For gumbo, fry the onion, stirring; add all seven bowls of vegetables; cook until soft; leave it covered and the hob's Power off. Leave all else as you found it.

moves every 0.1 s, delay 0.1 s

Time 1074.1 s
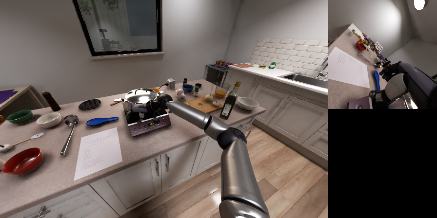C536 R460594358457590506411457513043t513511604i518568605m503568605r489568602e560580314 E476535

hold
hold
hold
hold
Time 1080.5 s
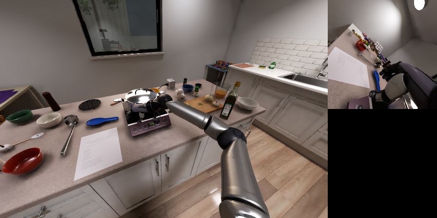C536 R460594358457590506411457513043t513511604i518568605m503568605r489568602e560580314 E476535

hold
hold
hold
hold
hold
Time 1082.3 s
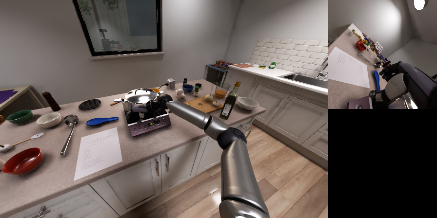C536 R460594358457590506411456513043t513511604i518568605m503568605r489568602e560580314 E476535

hold
hold
hold
hold
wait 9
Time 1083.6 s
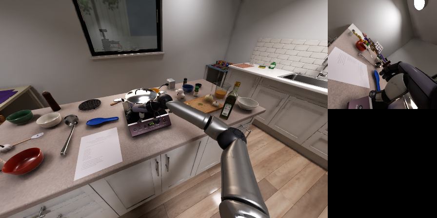C536 R460594358457590506411457513043t513511604i518568605m503568605r489568602e560580314 E476535

hold
hold
hold
hold
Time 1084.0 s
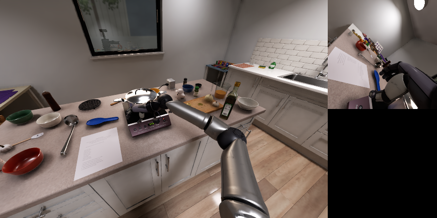C536 R460594358457590506411457513043t513511604i518568605m503568605r489568602e560580314 E476535

hold
hold
hold
hold
hold
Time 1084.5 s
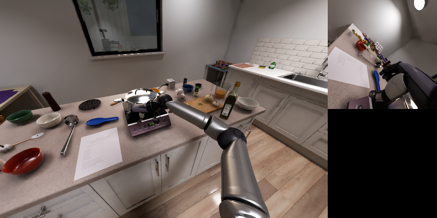C536 R460594358457590506411456513043t513511604i518568605m503568605r489568602e560580314 E476535

hold
hold
hold
hold
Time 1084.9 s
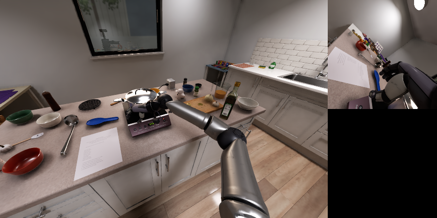C536 R460594358457590506411457513043t513511604i518568605m503568605r489568602e560580314 E476535

hold
hold
hold
hold
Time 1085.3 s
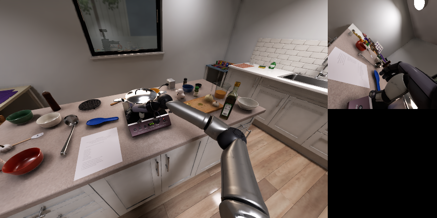C536 R460594358457590506411457513043t513511604i518568605m503568605r489568602e560580314 E476535

hold
hold
hold
hold
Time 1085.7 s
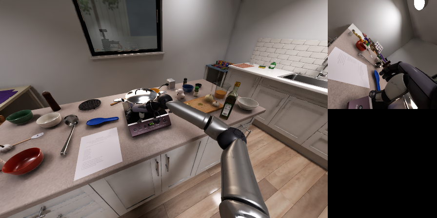C536 R460594358457590506411457513043t513511604i518568605m503568605r489568602e560580314 E476535

hold
hold
hold
hold
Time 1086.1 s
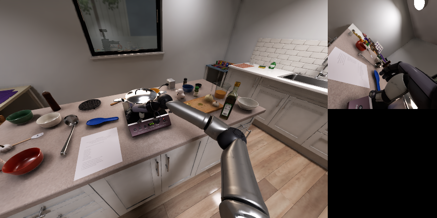C536 R460594358457590506411457513043t513511604i518568605m503568605r489568602e560580314 E476535

hold
hold
hold
hold
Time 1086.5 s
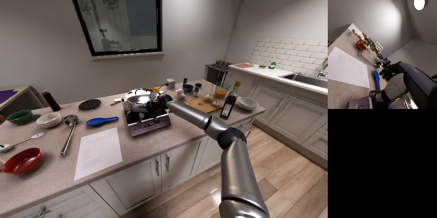C536 R460594358457590506411457513043t513511604i518568605m503568605r489568602e560580314 E476535

hold
hold
hold
hold
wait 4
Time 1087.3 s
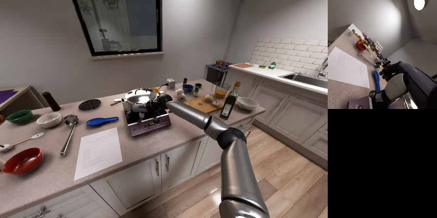C536 R460594358457590506411457513043t513511604i518568605m503568605r489568602e560580314 E476535

hold
hold
hold
hold
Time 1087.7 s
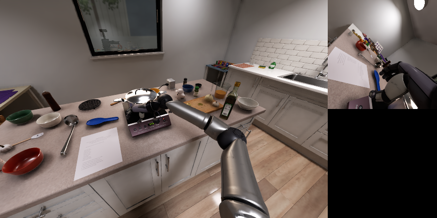C536 R460594358457590506411456513043t513511604i518568605m503568605r489568602e560580314 E476535

hold
hold
hold
hold
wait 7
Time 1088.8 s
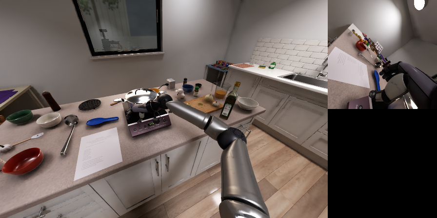C536 R460594358457590506411456513043t513511604i518568605m503568605r489568602e560580314 E476535

hold
hold
hold
hold
hold
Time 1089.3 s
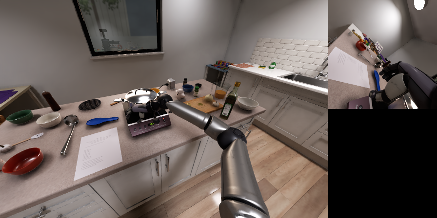C536 R460594358457590506411457513043t513511604i518568605m503568605r489568602e560580314 E476535

hold
hold
hold
hold
hold
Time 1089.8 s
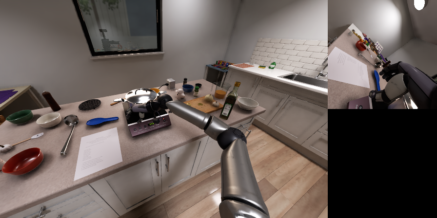C536 R460594358457590506411456513043t513511604i518568605m503568605r489568602e560580314 E476535

hold
hold
hold
hold
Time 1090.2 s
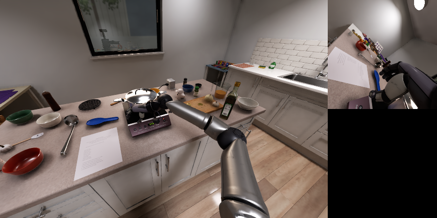C536 R460594358457590506411456513043t513511604i518568605m503568605r489568602e560580314 E476535

hold
hold
hold
hold
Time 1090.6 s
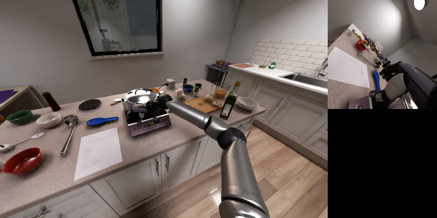C536 R460594358457590506411456513043t513511604i518568605m503568605r489568602e560580314 E476535

hold
hold
hold
hold
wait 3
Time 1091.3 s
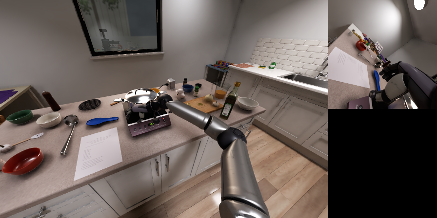C536 R460594358457590506411456513043t513511604i518568605m503568605r489568602e560580314 E476535

hold
hold
hold
hold
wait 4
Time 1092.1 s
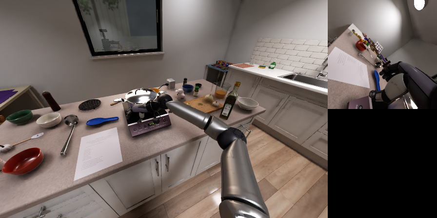C536 R460594358457590506411456513043t513511604i518568605m503568605r489568602e560580314 E476535

hold
hold
hold
hold
